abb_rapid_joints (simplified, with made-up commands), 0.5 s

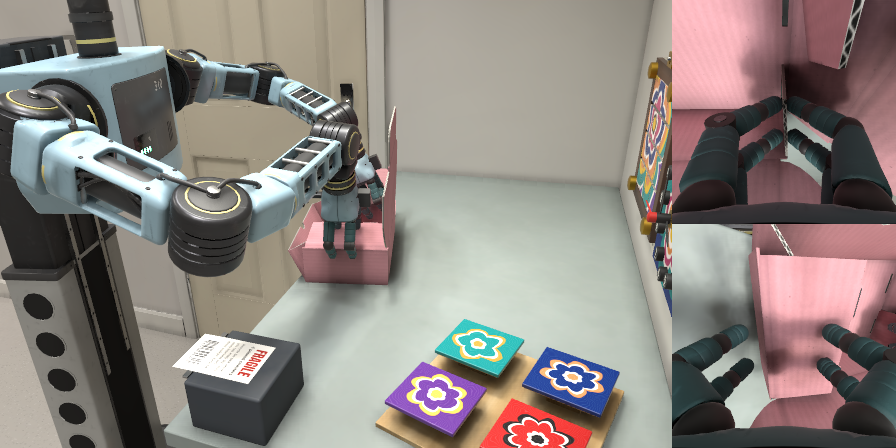R joints 68 20 -78 96 -105 79 164, 437 44 82, 1 30 -95, 3 95 30, 63, tips 19 -38 121, 19 41 121, -19 40 120, -19 -38 120. L joints 65 66 -81 117 -124 71 145, 485 266 55, 36 3 -93, 1 100 4, 2, tips 19 9 128, 19 -9 129, -19 -8 129, -19 10 129. Torso joints 696. Base. Camera 550 -852 517, -13 91 -40, 99 12 -5
T_ROB_R: MoveAbsJ [67.9,20.3,-77.9,96.5,-105.3,79.1,164.2], v10, fine, tool0;
T_ROB_R: g_MoveTo 63.0;
T_ROB_R: Set_thumb [18.6,-38.4,120.8];
T_ROB_R: Set_index [18.6,40.8,120.6];
T_ROB_R: Set_middle [-18.6,40.4,120.4];
T_ROB_R: Set_ring [-18.6,-38.1,120.4];
T_ROB_L: MoveAbsJ [64.5,66.2,-80.6,117.3,-124.1,71.1,144.6], v10, fine, tool0;
T_ROB_L: g_MoveTo 1.9;
T_ROB_L: Set_thumb [18.9,9.4,128.3];
T_ROB_L: Set_index [18.6,-8.7,129.4];
T_ROB_L: Set_middle [-18.6,-8.3,128.6];
T_ROB_L: Set_ring [-18.6,10.3,128.7];
Set_torso [696.4];
Set_base [0.0,0.0,0.0];

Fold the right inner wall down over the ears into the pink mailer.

T_ROB_R: MoveAbsJ [68.0,19.8,-78.2,96.0,-105.5,79.4,164.2], v10, fine, tool0;
T_ROB_R: g_MoveTo 65.4;
T_ROB_R: Set_thumb [18.5,-38.0,120.2];
T_ROB_R: Set_index [18.6,52.2,119.2];
T_ROB_R: Set_middle [-18.6,53.8,119.1];
T_ROB_R: Set_ring [-18.6,-38.6,120.6];
T_ROB_L: MoveAbsJ [64.6,66.2,-80.6,117.3,-124.0,71.2,144.5], v10, fine, tool0;
T_ROB_L: g_MoveTo 6.1;
T_ROB_L: Set_thumb [18.9,11.0,128.1];
T_ROB_L: Set_index [18.6,-11.7,128.4];
T_ROB_L: Set_middle [-18.6,-11.3,128.6];
T_ROB_L: Set_ring [-18.6,11.3,127.7];
Set_base [0.0,0.1,0.0];
